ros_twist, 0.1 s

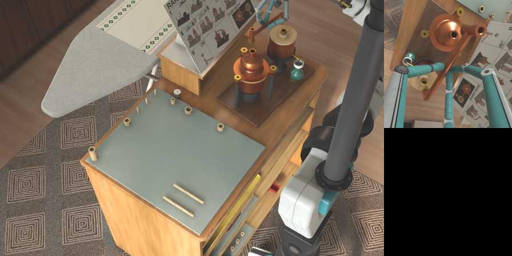R 475 -545 337, 20 6 -98, 97 -12 19, 7, tips 0 -15 198, 4 6 197, -4 6 196. Base. Camera -146 678 1615, 37 -45 -81, -81 -58 -4

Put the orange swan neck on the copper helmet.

twist: {linear: {x: 0.002, y: -0.007, z: -0.077}, angular: {x: 0.00, y: 0.00, z: 0.00}}
gripper: {position: 0.006}
thumb: {thumb_x: 0.000, thumb_y: 0.000, thumb_z: 0.000}
index: {index_x: 0.000, index_y: 0.000, index_z: 0.000}
middle: {middle_x: 0.000, middle_y: 0.000, middle_z: 0.000}
cmd_vel: {linear: {x: 0.000, y: 0.000}, angular: {z: 0.00}}
